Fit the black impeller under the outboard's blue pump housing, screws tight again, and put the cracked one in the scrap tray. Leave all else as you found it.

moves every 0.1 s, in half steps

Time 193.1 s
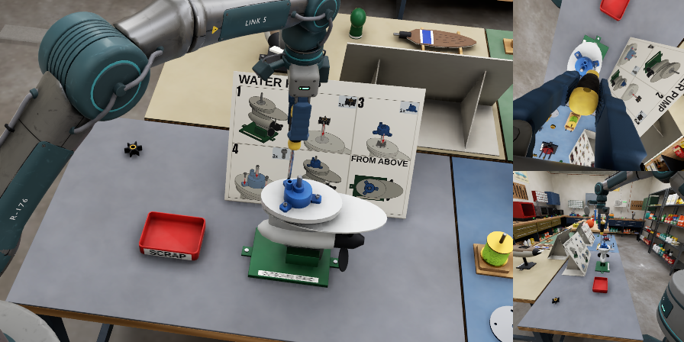C546 R525707479500600500486500599031e455628417

R482504502500384500500
R484504500500384502500
R487504498498384504500
R486504491500384503500
R486504488501384502500
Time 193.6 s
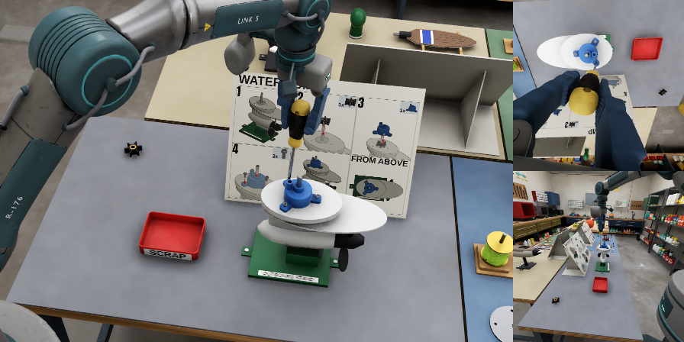C546 R522707479501600501406500534031e453625416

R488504490498386501500
R491504490496386501500
R496504490496384502500
R496504487498384502500
R498504484500384500500
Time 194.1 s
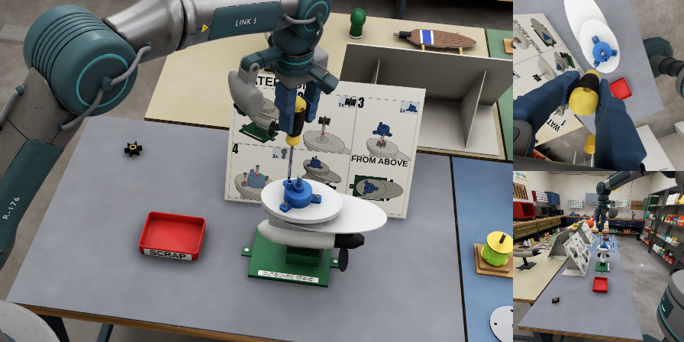C546 R521707477499600501426500432031e452624414

R502504487500384500500
R504504489499384498500
R503504494496384497500
R507504494499384498500
R506502496500392498500
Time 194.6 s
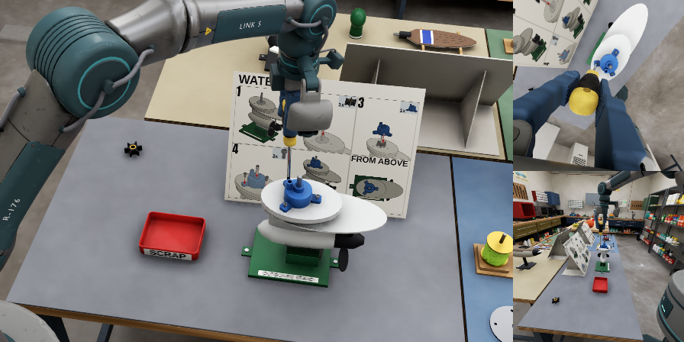C546 R523707474498600500526501403031e453624414

R503494496500432498500
R497484497501484498500
R490484498501544498500
R487490500501592498500
R486494504500610500500
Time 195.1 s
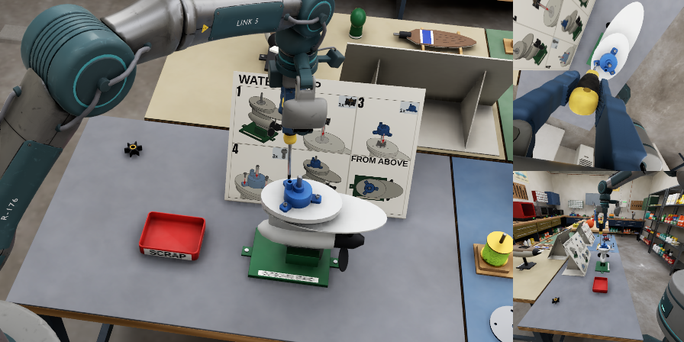C546 R522705474500600501499500400031e452623413

R487496509500614500500
R489498509500614500500
R491498510500614500500
R495496510500614500500
R500496508501614501500
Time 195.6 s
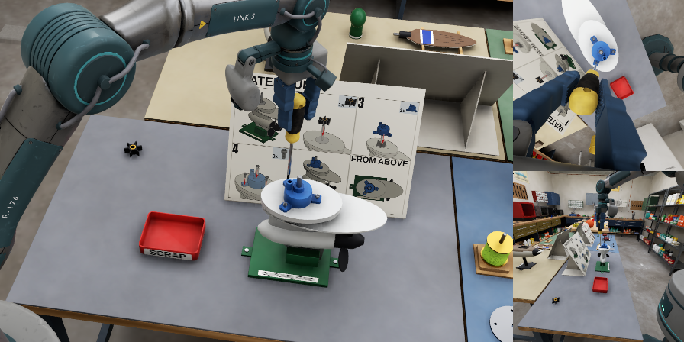C546 R521705477500600500411500454031e452623414

R502496508502614501500
R505496510500614500500
R503498508500614498500
R504498504502614498500
R506496500502614499500
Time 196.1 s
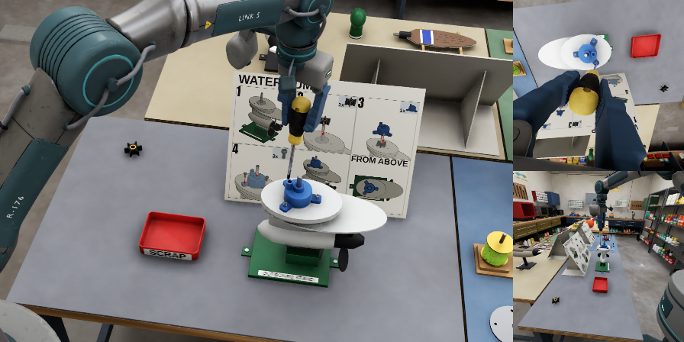C546 R523705480500600500418499558031e453625416

R506496499502614499500
R510498499500614500500
R510496497500614500500
R505496493501616498500
R504496493500616498500
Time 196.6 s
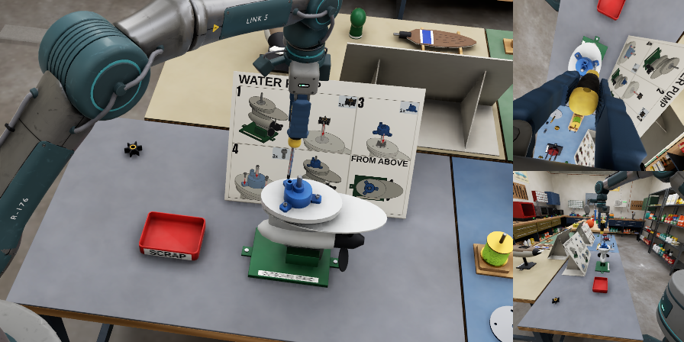C546 R526705479500600500514500599031e455627416

R502496492500614498500
R503498489500614500500
R503496487500614500500
R498496488500606500500
R492496491500566497500
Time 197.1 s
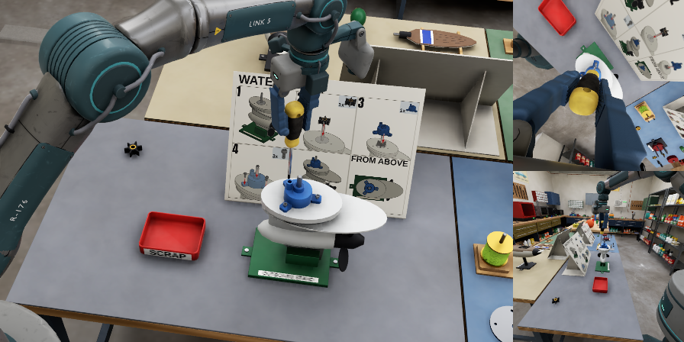C546 R527705476499600501592500540031e456627415

hold
R496496498500502500500
R500498500499500502500
R498498499
R496496499500502500500
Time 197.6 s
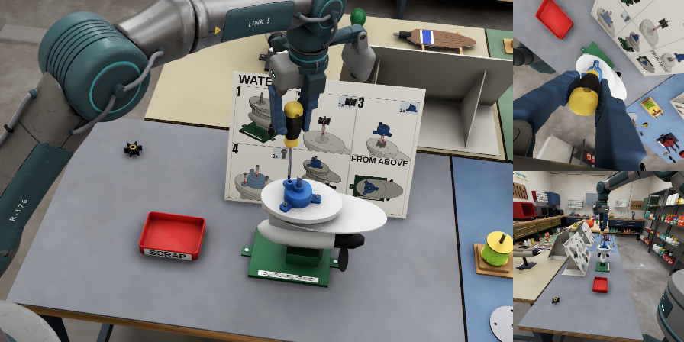C546 R527705476499600500593501537031e456627415

hold
hold
R496510499
R496520499500492500500
R497514503500452500500
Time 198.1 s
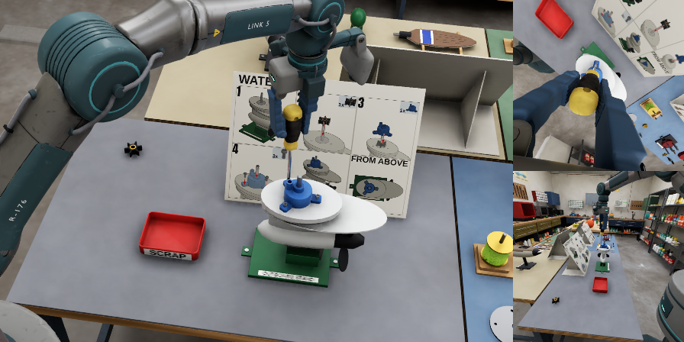C546 R527707476500600500591500542031e456627415

R496506509500408500500
R494506510500388500500
R491506511500384500500
R487506509500384500500
R487506506501384502500
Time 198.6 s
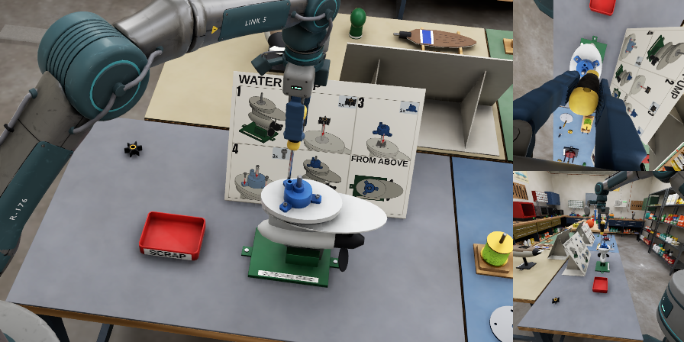C546 R525706479501600500509500600031e455628417

R486506503500384502500
R484506500500384502500
R484506498500384502500
R487506498498384504500
R488506496497384503500
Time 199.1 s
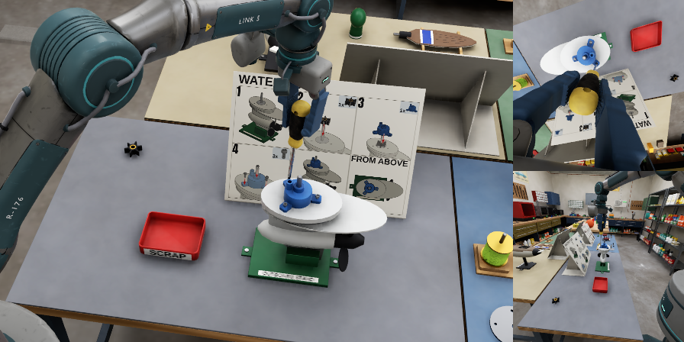C546 R523706480500600500415500553031e454626416

R487506490498384501500
R487506486500384500500
R493506487499384502500
R496506488496384502500
R498506487498384502500
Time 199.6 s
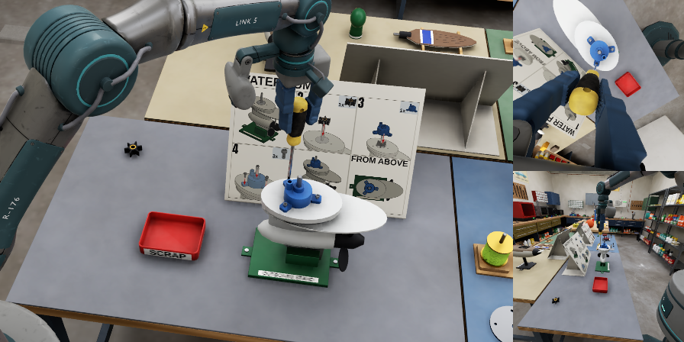C546 R521706477499600501414500449031e453624414

R499506487498384499500
R501506488498386499500
R504506489499386498500
R506506490499384498500
R504506493499384496500
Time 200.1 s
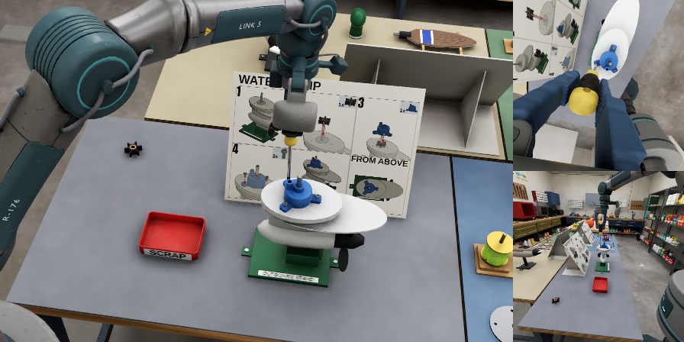C546 R523706475498600501504501400031e453624413

R506504496500392496500
R503494496500432498500
R497486497501484498500
R491484500499544497500
R487488500501590498500
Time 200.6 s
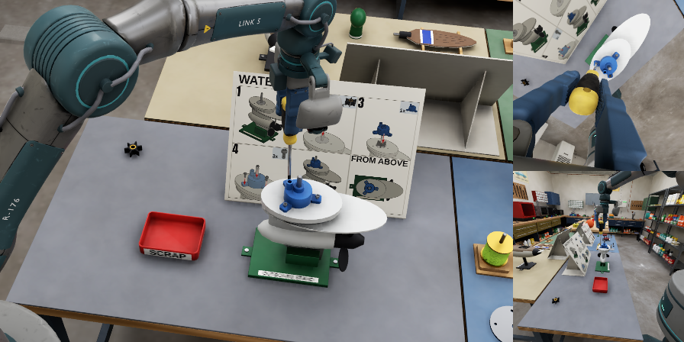C546 R523705474500600500520500402031e453623413

R486494504500610500500
R487496507500614500500
R489498509500614500500
R493498511500614500500
R498496508501614502500
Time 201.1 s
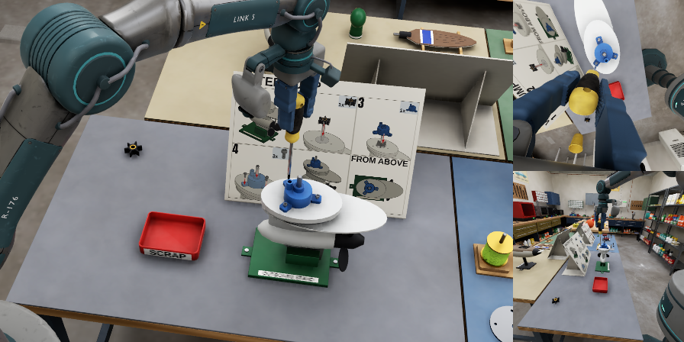C546 R521705477500600500423500436031e452623414

R500496508501614501500
R499496509501614498500
R499498508501614498500
R505498507502614500500
R506496506502614500500
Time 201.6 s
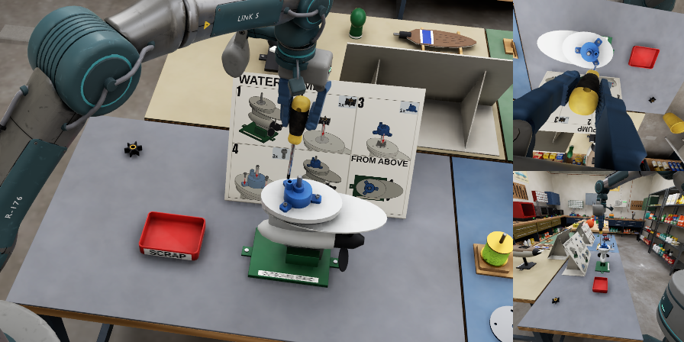C546 R523705479499600501408499539031e453625416

R509496503500614500500
R507496501500614500500
R507498496501614499500
R506498495501614498500
R505496493501616498500
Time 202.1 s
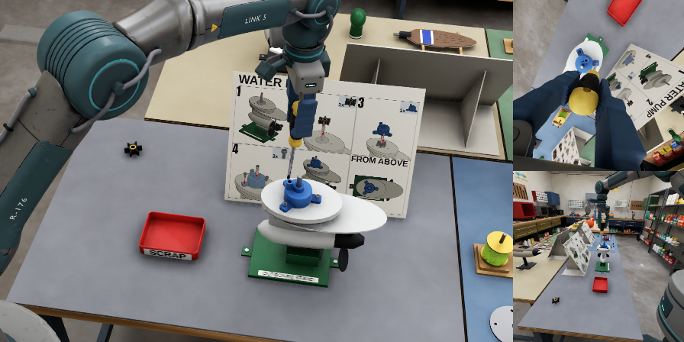C546 R525705479499600501491499600031e455627416

R506496491500616500500
R506496490500614500500
R499496490500614498500
R497496490499614498500
R495496491499606498500
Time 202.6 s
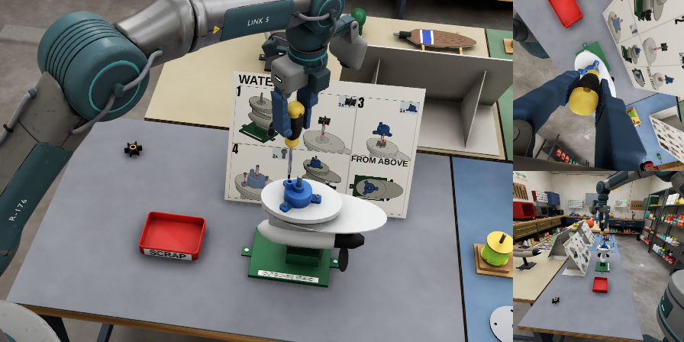C546 R527705477500600500584500554031e455627415

R497498490500566500500
hold
R496496498500504500500
hold
hold
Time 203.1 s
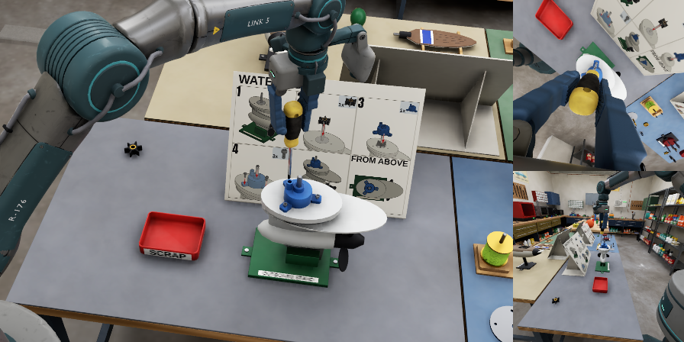C546 R527705476500600500593500536031e455626415

R494508498
R494516498500492500500
R496512505500452500500
R494506508500408500500
R492506509500388500500
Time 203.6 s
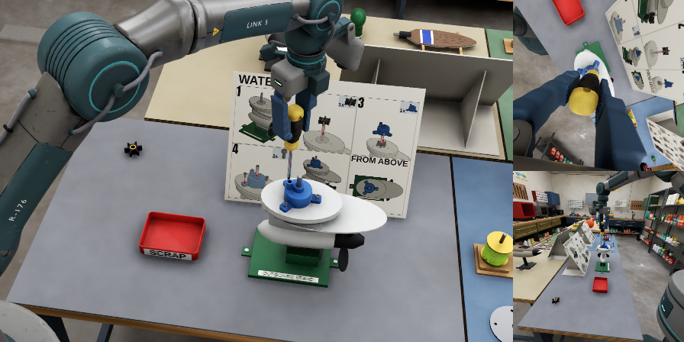C546 R526706477500600500567500574031e456627416

R489506509500384500500
R491506509500384503500
R489506505499384503500
R486506501500384502500
R486506500500384502500
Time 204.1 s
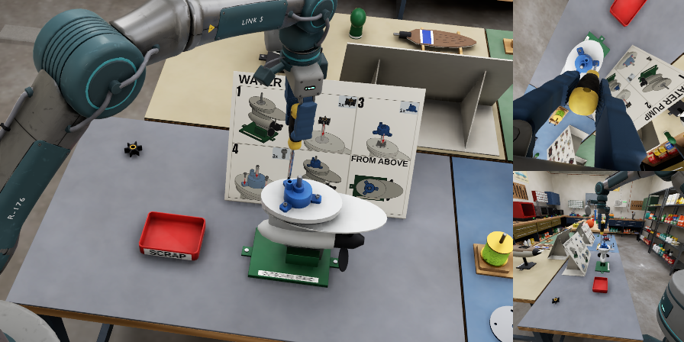C546 R524706479501600501465499594031e454626416

R484506500498384501500
R487506498496384503500
R486504491499384502500
R488504489500384503500
R490504489498384501500
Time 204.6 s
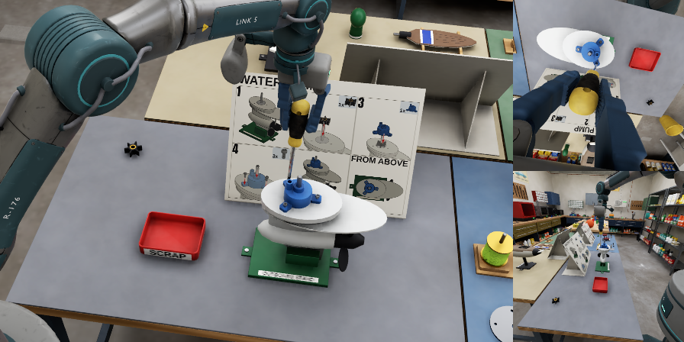C546 R522706478500600502401500512031e453624415

R491504490496386501500
R494504490496386500500
R496504487498384500500
R499504487498384499500
R502504487498384499500
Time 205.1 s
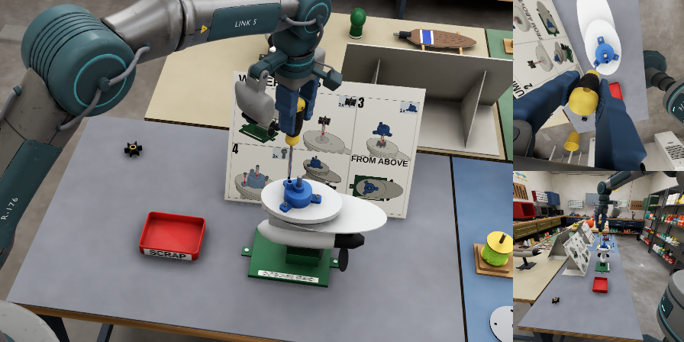C546 R521706476499600501443501418031e452623414

R505504490497384500500
R507504492497384499500
R504504493499384496500
R504502496500392496500
R503494496500432498500
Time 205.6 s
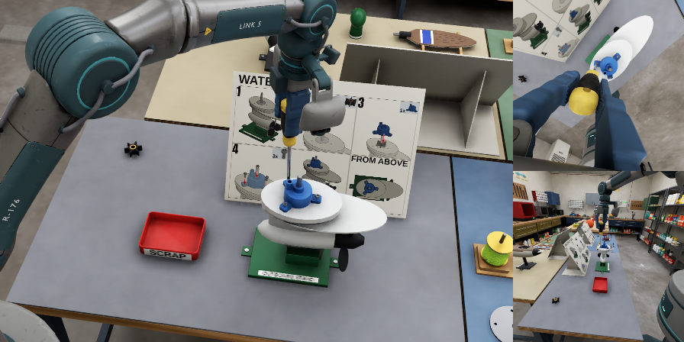C546 R523706474499600500540501408031e453624413

R497486497501484498500
R492484498501544498500
R487486500501590498500
R486494504500610500500
R487498507500614500500
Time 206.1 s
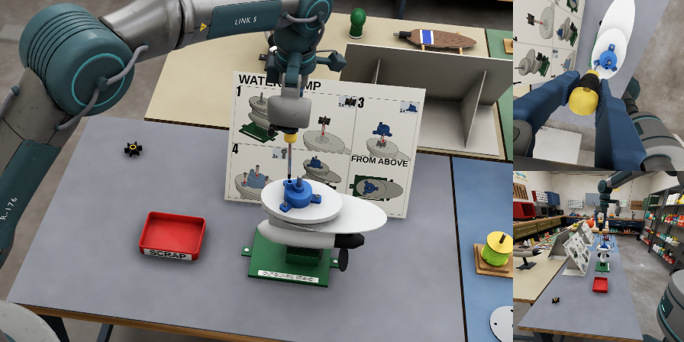C546 R522704475500600501478501403031e452622413

R493498509500614502500
R495496510501614502500
R495496510500614500500
R498496510500614500500
R501496510500614500500
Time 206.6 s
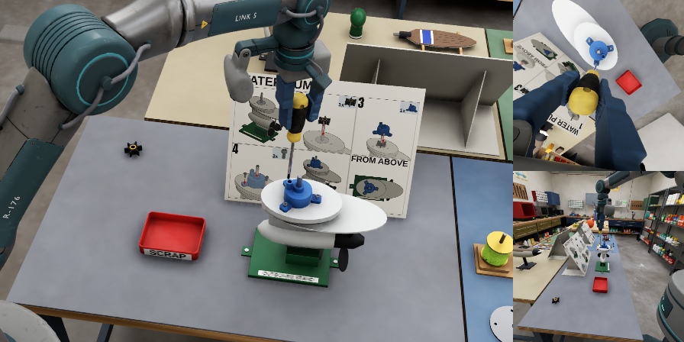C546 R522704478499600500403499474031e452624415

R503498508500614500500
R501498504502614498500
R504496504502614498500
R506496500502614499500
R508498502500616500500
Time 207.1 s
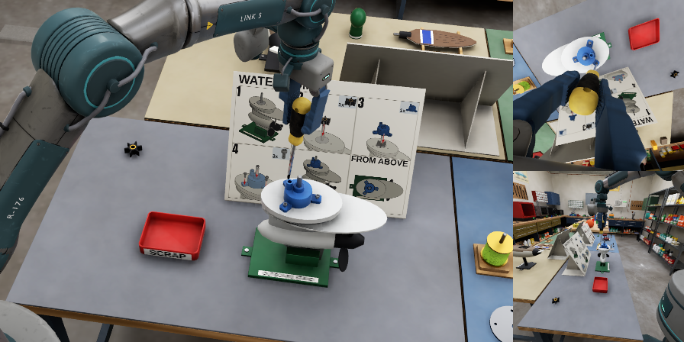C546 R524705479499600501432499574031e454626416

R510496499500616500500
R506496495501614498500
R506496492501614498500
R502496492500614498500
R504498492500614500500
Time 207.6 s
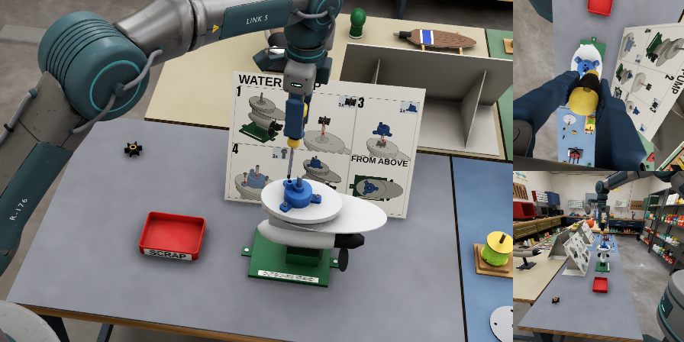C546 R526705478500600500534500594031e455627416

R503496489500614500500
R501496488500614500500
R493496488500606497500
R492496491500566497500
R496496495500524500500
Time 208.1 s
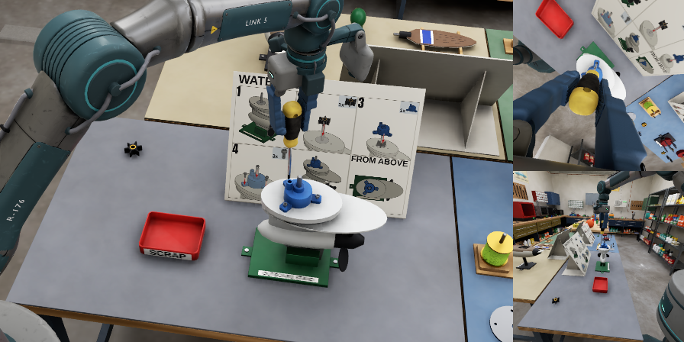C546 R526704476500600501593500537031e455625414

hold
hold
R496508499
R494518500500492500500
R496514505500452500500
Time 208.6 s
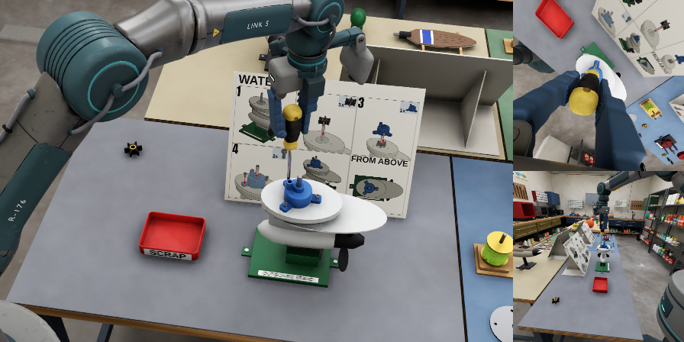C546 R526706476500600501590500543031e455626415

R496506509500408500500
R494506510500388500500
R491506510500386500500
R487506509500384500500
R487506506501384502500
